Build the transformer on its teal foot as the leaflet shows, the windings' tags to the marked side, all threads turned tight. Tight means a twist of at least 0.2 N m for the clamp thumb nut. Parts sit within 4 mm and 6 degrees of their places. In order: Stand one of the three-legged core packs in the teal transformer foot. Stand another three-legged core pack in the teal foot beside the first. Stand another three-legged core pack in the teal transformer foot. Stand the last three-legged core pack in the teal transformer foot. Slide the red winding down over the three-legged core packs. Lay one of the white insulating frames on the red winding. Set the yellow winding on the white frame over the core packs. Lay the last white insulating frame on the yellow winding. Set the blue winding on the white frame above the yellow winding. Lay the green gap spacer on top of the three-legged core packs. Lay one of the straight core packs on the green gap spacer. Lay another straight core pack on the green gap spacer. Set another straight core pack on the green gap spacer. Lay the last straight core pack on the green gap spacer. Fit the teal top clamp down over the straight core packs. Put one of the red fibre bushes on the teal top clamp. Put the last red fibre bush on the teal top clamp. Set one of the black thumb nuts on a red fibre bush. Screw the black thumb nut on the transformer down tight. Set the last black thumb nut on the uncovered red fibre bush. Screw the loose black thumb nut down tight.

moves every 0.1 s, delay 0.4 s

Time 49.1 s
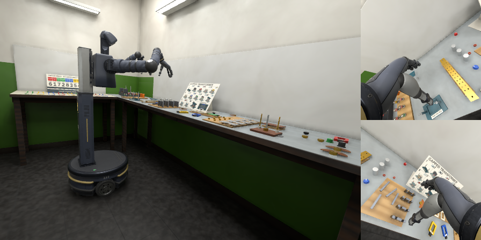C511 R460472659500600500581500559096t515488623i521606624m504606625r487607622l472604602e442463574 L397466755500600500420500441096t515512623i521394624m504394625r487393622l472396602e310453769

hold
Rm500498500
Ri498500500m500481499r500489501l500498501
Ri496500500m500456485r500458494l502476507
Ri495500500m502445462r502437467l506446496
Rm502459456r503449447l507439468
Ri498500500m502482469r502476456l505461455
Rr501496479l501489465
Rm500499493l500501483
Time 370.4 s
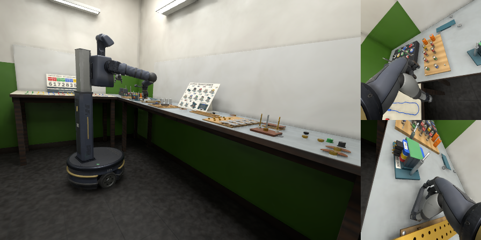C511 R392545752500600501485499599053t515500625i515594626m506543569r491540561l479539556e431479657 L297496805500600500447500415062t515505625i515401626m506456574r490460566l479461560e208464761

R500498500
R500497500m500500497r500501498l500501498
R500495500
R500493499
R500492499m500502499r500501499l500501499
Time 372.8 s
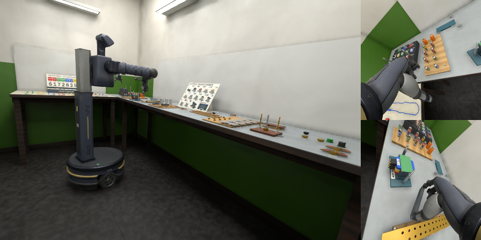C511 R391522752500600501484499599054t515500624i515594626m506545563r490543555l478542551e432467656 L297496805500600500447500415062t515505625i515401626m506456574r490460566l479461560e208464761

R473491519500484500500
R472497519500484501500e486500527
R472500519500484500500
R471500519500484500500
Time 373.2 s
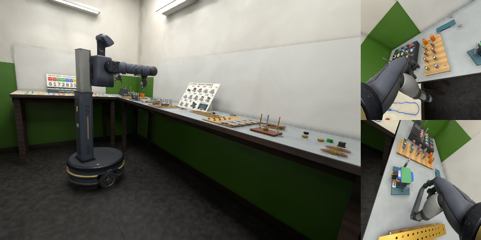C511 R384512757500600501470499595054t515500624i515594626m506545563r490543555l478542551e429464664 L297496805500600500447500415062t515505625i515401626m506456574r490460566l479461560e208464761

R471501519501484500500
R473505517501485500500t501518501r500501500
R476508515500487500500
R485510510500491500500
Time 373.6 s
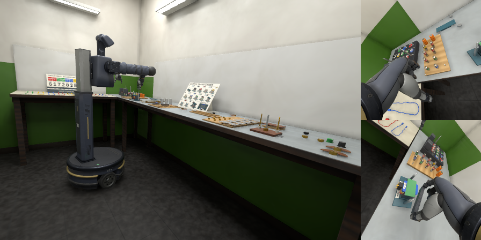C511 R372510765500600500448500585054t515500624i515594626m506545563r490543555l478542551e422465677 L297496805500600500447500415062t515505625i515401626m506456574r490460566l479461560e208465761

R493510505
R498506501501499500500
hold
hold
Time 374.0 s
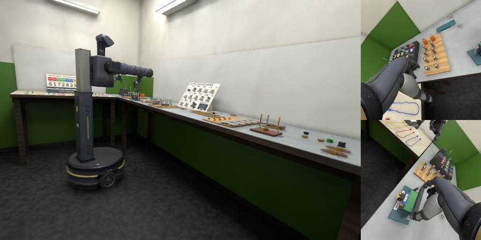C511 R361514773500600500430500572054t515501625i515594626m506545563r490543556l478542551e415469686 L297496805500600500447500415062t515505625i515401626m506456574r490460566l479461560e208465761

hold
hold
hold
hold
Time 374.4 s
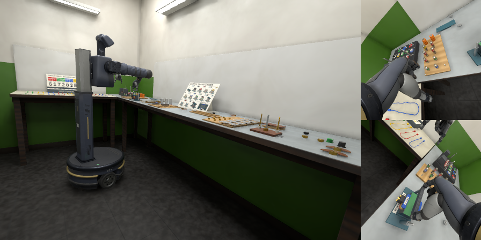C511 R360515773500600501430499571054t515501625i515594626m506545563r490543556l478542551e414470687 L297496805500600500447500415062t515505625i515401626m506456574r490460566l479461560e208465761

R501506500499500500500
R501514501e499505500
R501523501e499510499
R501526500500500501500e499514499
R500522499e499510500
R500513500e499507500
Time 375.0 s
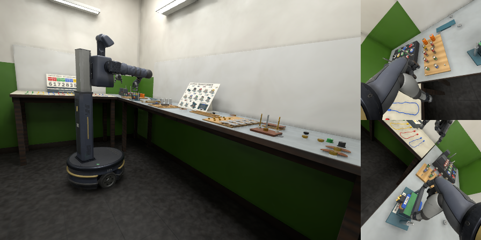C511 R360517773500600500430500571054t515501625i515594626m506545563r490543556l478542551e414471687 L297496805500600500447500415062t515505625i515401626m506456574r490460566l479461560e208465761

R500505500e499503501
hold
hold
R500500500t501509501i500492501
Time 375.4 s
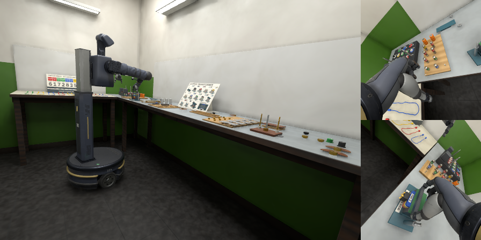C511 R360527773499600500430499571054t515501625i515594626m506545563r490543556l478542551e414476687 L297496805500600500447500415062t515505625i515401626m506456574r490460566l479461560e208464761

Rt500499500i500499500
Rt500499500i500502500
Rt500498500i500503500
Rt500497500i500503500
hold
Rt500498500i500501500m500499503r500499502l500499501
Rt500499500i500501500m500499506r501496503l501498505
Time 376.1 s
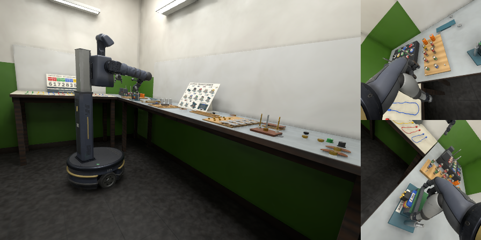C511 R360528773499600500430499571061t515496625i515598625m506545563r490543556l478542551e414476687 L297496805500600500447500415062t515505625i515401626m506456574r490460566l479461560e208464761

R500496499t500499500i500501500r500499505l500499503
R500490499t500499500m500500506r500499504l501498505
R501479499m500500505r500501505l501499504
R502467498500501500500m500499505r500499505
R507461492500504500500l500500502
R515462482500509500500r500500502l500500502
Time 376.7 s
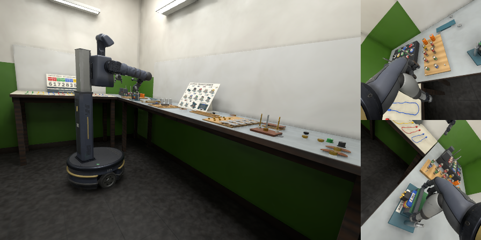C511 R360527773499600500430499571062t515495625i515599625m506544568r490541560l478541555e414475686 L297496805500600500447500415062t515505625i515401626m506456574r490460566l479461560e208464761

R526471470500514500500t500495499i500505499r500500501e527476465
R536483460500519500500
R541493454500523500500i500504499
R542498452500524500500
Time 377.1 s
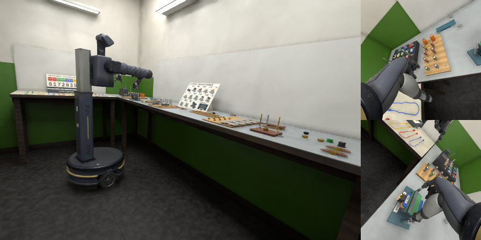C511 R362513771499600500433499574062t515494625i515599625m506543574r490540565l479539559e418467682 L297496805500600500447500415062t515505625i515401626m506456574r490460566l479461560e208464761

R542500451499524500500t500499500e521493441
R543500451499524500500e516494439
R543500452500525500500e511498439
R542500452500525500500e506501440
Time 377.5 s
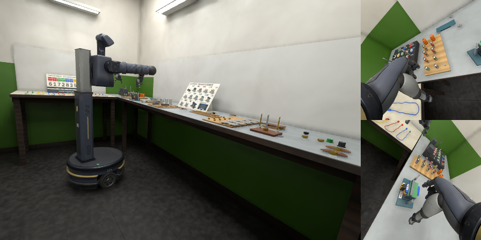C511 R378506754500600501458499591069t515489623i515604624m506543574r490540566l479539560e431461660 L297496805500600500447500415062t515505625i515401626m506456574r490460566l479461560e208464761

R542500452499524500500e501500442
R543500452499524500500e496500443
R543500452499524500500
R542500452499524500500
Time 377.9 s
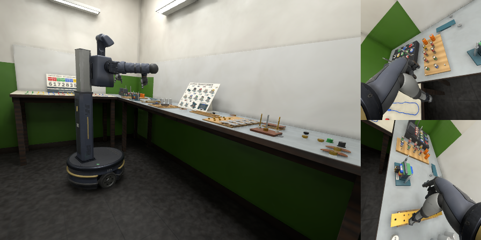C511 R398506730500600502497498600070t515488623i515605624m506543574r490540566l479539560e436460633 L297496805500600500447500415062t515505625i515401626m506456574r490460566l479461560e208464761

R543500452500524500500
R543500452500524500500
R541504453499523500500
R539512456499522499500
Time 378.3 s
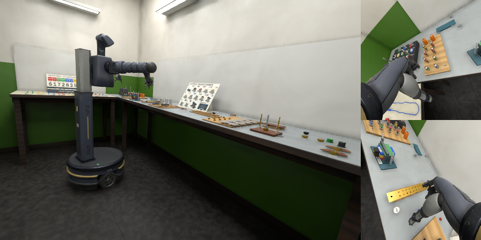C511 R416506709500600501533499594070t515488623i515605624m506543574r490540566l479539560e432462608 L297496805500600500447500415062t515505625i515401626m506456574r490460566l479461560e208464761

R533524464499519499500
R523538475499513500500
R513547485499507500500
R506549494500503499500
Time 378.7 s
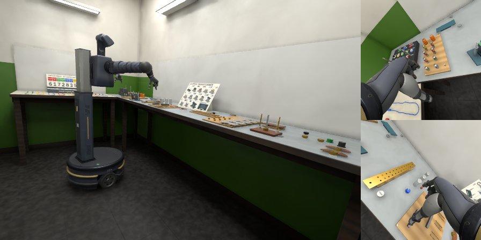C511 R432508691500600502560498580070t515488623i515605624m506543574r490540566l479539560e423464588 L297496805500600500447500415062t515505625i515401626m506456574r490460566l479461560e208464761

R502541499
R500528500500500500500
R499515500
hold
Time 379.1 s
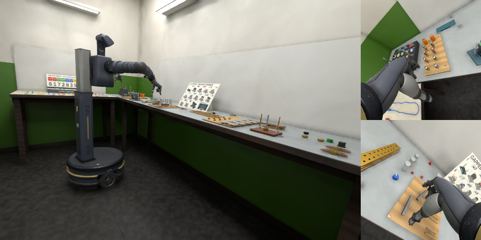C511 R441527681501600501573499568070t515488623i515605624m506543574r490540566l479539560e420466583 L297496805500600500447500415062t515505625i515401626m506456574r490460566l479461560e208464761

hold
hold
hold
hold
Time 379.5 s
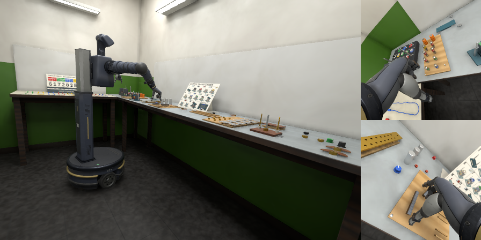C511 R440535681501600501573499568070t515488623i515604624m506543574r490540566l479539560e421467585 L297496805500600500447500415062t515505625i515401626m506456574r490460566l479461560e208464761

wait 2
R501507500
R501515500
R500519500
R500517500
R500510500
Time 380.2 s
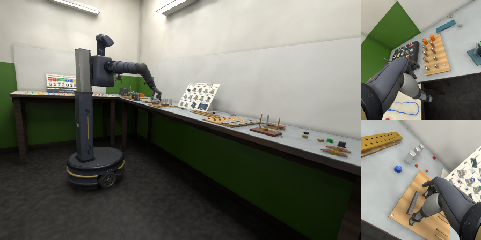C511 R440535681501600501573499568070t515488623i515604624m506543574r490540566l479539560e421468585 L297496805500600500447500415062t515505625i515401626m506456574r490460566l479461560e208464761

hold
hold
Rt500505501i500496501
R500500500t500506501i500495501
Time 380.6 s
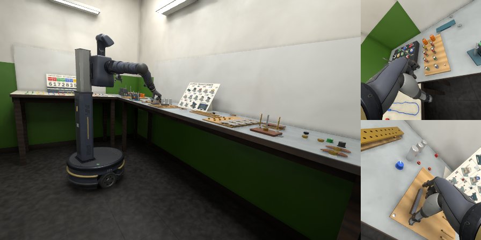C511 R441542681501600501573499569070t515488623i515604624m506543574r490540566l479539560e423469587 L297496805500600500447500415062t515505625i515401626m506456574r490460566l479461560e208464761

Rt500507501i500494501
Ri500494500
Rt500502500i500495500
Rt500497500i500495500
Rt500499500i500497501
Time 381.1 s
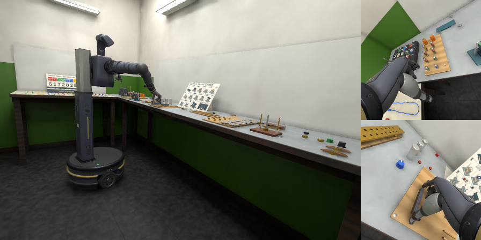C511 R441542681501600501573499569064t515493624i515600625m506543574r490540566l479539560e423469587 L297496805500600500447500415062t515505625i515401626m506456574r490460566l479461560e208464761

Rt500506501i500491501m500500498r500500498l500500498
Rt501517502i501483500m500500497r500500497l501500497
Rt501518502i501482500m500500497
Rt500517502m500500497r500500497l501501497
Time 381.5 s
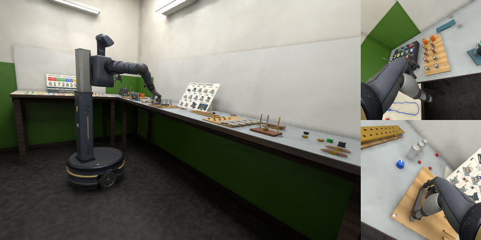C511 R441543681501600501573499569059t515494625i515594625m506543574r490540566l479539560e423469587 L297496805500600500447500415062t515505625i515401626m506456574r490460566l479461560e208464761

Rt500517501i501483500m500500497r500500497
Rm500500497l500500498
Rm500500497r500500497l500500498
hold
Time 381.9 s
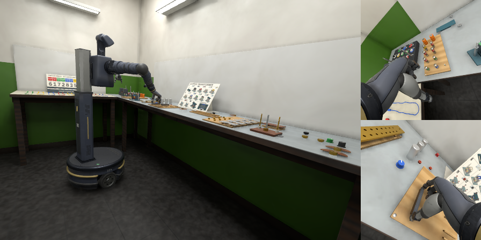C511 R441543681501600501573499569055t515496625i515590626m506543571r490540563l479539557e423469587 L297496805500600500447500415062t515505625i515401626m506456574r490460566l479461560e208464761

Rt500517502m500500497r500501497l500501498
R500498500
R500496500m500500497l500501498
R500494500m500501498r499501499
R500491500
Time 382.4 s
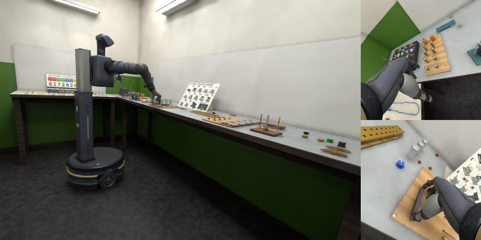C511 R441543681501600501573499569055t515497625i515591626m506543567r490540559l479540554e423469587 L297496805500600500447500415062t515505625i515401626m506456574r490460566l479461560e208464761

R499487500
R499482500m500501499r500501499
R500474500
R500467500
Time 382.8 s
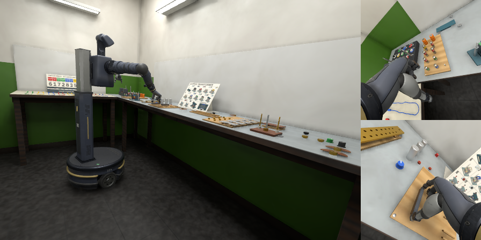C511 R441540681501600501573499568056t515497625i515591626m506544563r490541557l478541552e422468586 L297496805500600500447500415062t515505625i515401626m506456574r490460566l479461560e208464761

R499464501
R497464504500498500500
R493466509500496500500
R489470514500493500500
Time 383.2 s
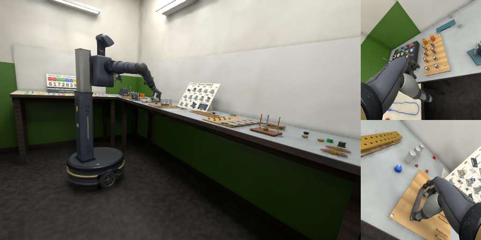C511 R441530681501600501573499568056t515497625i515591626m506545562r490542556l478541551e421467584 L297496805500600500447500415062t515505625i515401626m506456574r490460566l479461560e208464761

R484476520500491500500
R481483524500489500500e512494519 Le500499500
R478490527500487500500
R478494528500486500500
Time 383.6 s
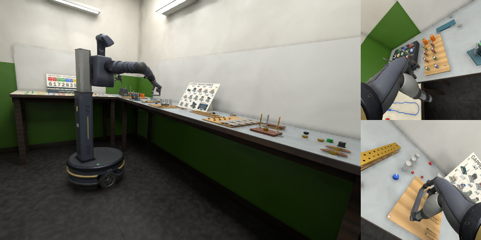C511 R438517684501600501570498571056t515497625i515591626m506545562r490542556l478541551e422466585 L297496805500600500447500415062t515505625i515401626m506456574r490460566l479461560e208464761

R477499528500486501500
R477500528500486500500
R477500528500486500500
R477500529500487500500
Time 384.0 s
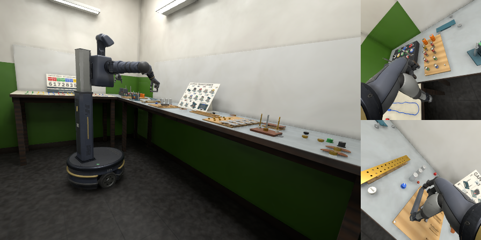C511 R430510694501600501557498582056t515497625i515591626m506545562r490542556l478541551e427464594 L297496805500600500447500415062t515505625i515401626m506456574r490460566l479461560e208464761

R477499529500487500500e509494531
R477499528500486500500
R477499528501486500500
R478500528501486501500t501517502r500501499
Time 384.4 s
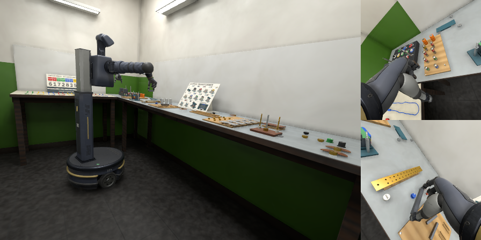C511 R419511708501600501536499593056t515497625i515591626m506545562r490542556l478541551e432463607 L297496805500600500447500415062t515505625i515401626m506456574r490460566l479461560e208464761

R478500528500486501500
R478499528500487500500
R477499529501487500500
R477500528501486500500
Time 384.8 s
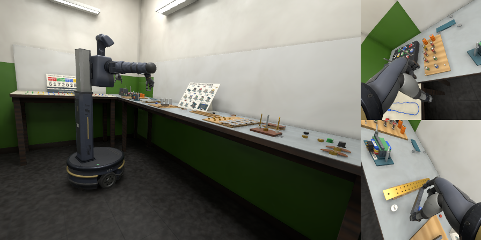C511 R411510719501600501519499598056t515497625i515591626m506545562r490542556l478541551e435462620 L297496805500600500447500415062t515505625i515401626m506456574r490460566l479461560e208464761

R477500528500486500500e498498534
R477499528500487500500e496496535
R477499528500487500500e495497533
R477500528500486500500
